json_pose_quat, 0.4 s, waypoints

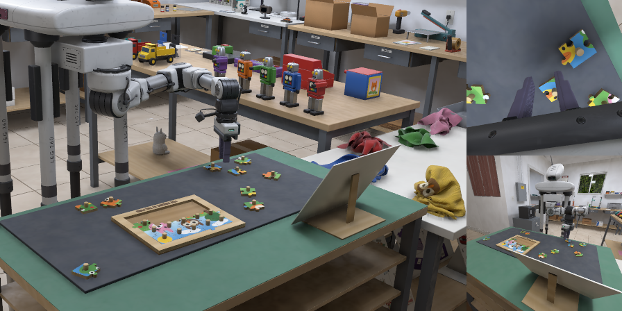R 543 215 72, 1 -1 -100, -84 54 -2, 30. Base. Camera 1732 -1289 750, -57 75 -33, 78 62 5
{"arm": {"position": [0.543, 0.215, 0.072], "rotation": [0.002, -0.478, 0.878, -0.009], "gripper": 0.030}, "base": [0.000, 0.000, 0.000]}

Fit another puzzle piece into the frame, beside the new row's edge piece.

{"arm": {"position": [0.512, 0.353, 0.062], "rotation": [0.006, -0.433, 0.901, -0.007]}}
